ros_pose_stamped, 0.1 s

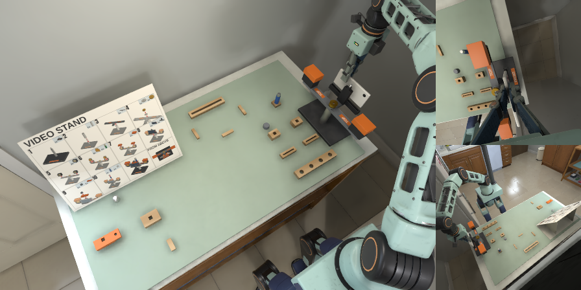R 512 -382 228, -5 4 -100, -1 -100 -4, 7. Base. Camera 169 357 987, 40 -25 -88, -52 -85 0
pose: {position: {x: 0.5121, y: -0.3822, z: 0.2282}, orientation: {x: -1.000, y: 0.004, z: 0.025, w: 0.018}}
gripper: {position: 0.0070}
base: {forward: 0.0000, left: 0.0000, turn_left: 0.000}

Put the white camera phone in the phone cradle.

pose: {position: {x: 0.5121, y: -0.3822, z: 0.2202}, orientation: {x: -0.999, y: 0.013, z: 0.021, w: 0.021}}
gripper: {position: 0.0000}
base: {forward: -0.0001, left: 0.0000, turn_left: 0.000}
